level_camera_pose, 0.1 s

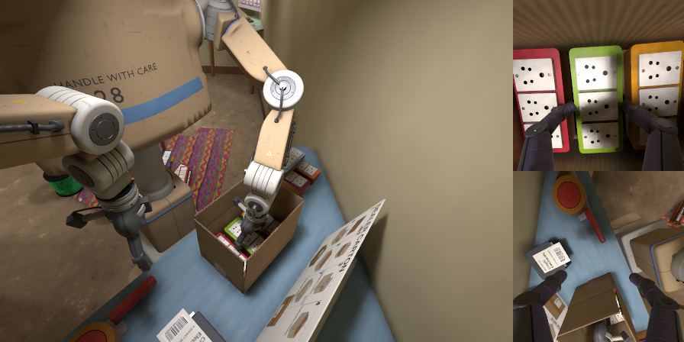R -213 479 251, -1 100 0, -37 0 93, 95, tips 0 -56 146, 0 55 146. L 23 688 387, -8 99 7, 67 0 74, 66, tips 0 42 146, 0 -41 147. Base. Camera 741, 5 70 71, 100 -7 0
R447620313499600500463500593095t500500500i500500500 L506672347492599507567500574066t500500500i500500500 B500500500

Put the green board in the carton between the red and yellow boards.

L506672347492599507567500574051t500488498i500517497
